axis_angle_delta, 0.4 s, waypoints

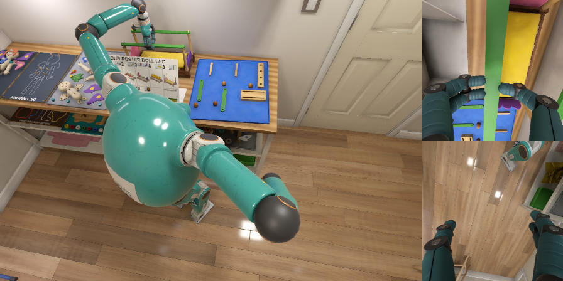R 112 -456 64, 1 1 -100, 64 77 1, 126, tips 0 -75 146, 12 74 147, -12 74 147. L 447 531 226, 3 2 -100, 86 51 4, 18, tips 0 17 129, 12 -18 130, -12 -18 130. Base. Camera -191 -483 1024, 37 35 -86, 63 -78 -5

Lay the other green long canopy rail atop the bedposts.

right index: 0.0 0.0 0.0; middle: 0.0 0.0 0.0
left position: 0.0 0.0 -1.9; rotation: 0.01 0.99 -0.16 0.1; gripper: 0.4; thumb: 0.0 -0.5 -0.2; index: 0.0 0.4 -0.1; middle: 0.0 0.4 -0.1
base: 0.0 0.0 0.0
